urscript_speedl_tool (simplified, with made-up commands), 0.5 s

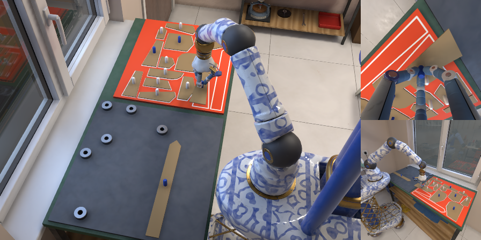R 93 1138 1112, 0 100 -2, -99 -1 -15, 9, tips 0 -12 146, 12 7 146, -10 5 146. Base. Camera 1233, 0 78 62, 100 0 0

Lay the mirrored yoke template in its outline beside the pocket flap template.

speedl(in_tool([-0.034, -0.025, 0.000, 0.01, 0.00, -0.10]), a=5)
rq_move(255)
set_thumb([0.000, 0.000, 0.000])
set_index([0.000, 0.000, 0.000])
set_middle([0.000, 0.000, 0.000])
set_base([0.000, 0.000, 0.000])
